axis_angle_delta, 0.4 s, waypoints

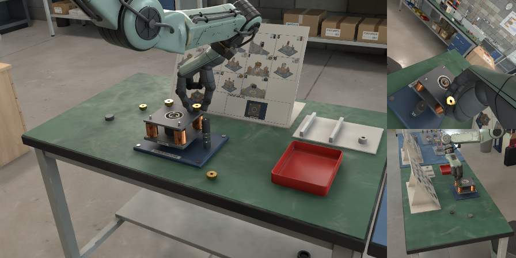R 603 116 112, 0 0 -100, -47 88 0, 18, tips 19 37 149, 31 73 151, 8 75 151, -13 48 80. Base. Camera -84 -589 565, 61 64 -47, 71 -71 -5

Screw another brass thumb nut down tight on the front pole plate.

position: -0.1 0.0 -0.1; rotation: 0.01 -0.01 -1.00 38.3; gripper: 0.1; thumb: 0.3 1.7 -0.6; index: -0.2 -1.1 -0.4; middle: -0.1 -0.9 -0.5; ring: 0.0 0.0 -0.4
base: 0.0 0.0 0.0
